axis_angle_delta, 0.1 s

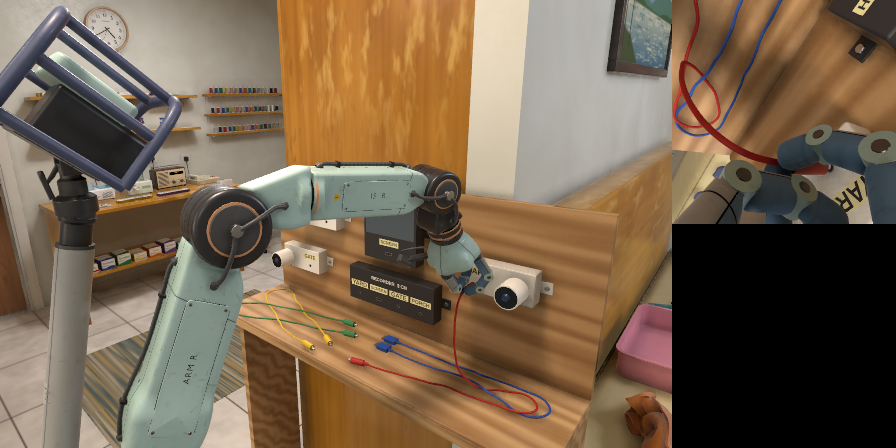R 556 -150 1024, 44 -8 -90, 90 3 44, 14, tips 0 28 102, 8 0 129, -8 0 129. Base. Camera -190 -503 1393, 71 66 -27, 68 -74 -3

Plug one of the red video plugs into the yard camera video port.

position: 0.5 -0.3 -0.2; gripper: 1.1; thumb: 0.0 0.0 -0.1; index: -1.4 0.0 -1.0; middle: 1.5 0.0 -1.0
